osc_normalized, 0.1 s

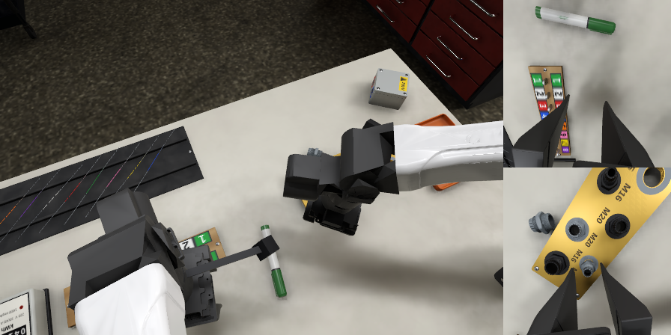R 382 -46 48, 14 -13 -98, -78 -62 -3, 39. L 330 246 101, 0 -1 -100, -94 34 0, 51. Camera 241 217 612, 42 -23 -88, -52 -85 -3

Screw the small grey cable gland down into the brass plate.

[0.004, -0.005, -0.020, 0.069, 0.060, -0.060, -0.03, 0.000, 0.000, 0.000, 0.000, 0.000, 0.000, -0.36]
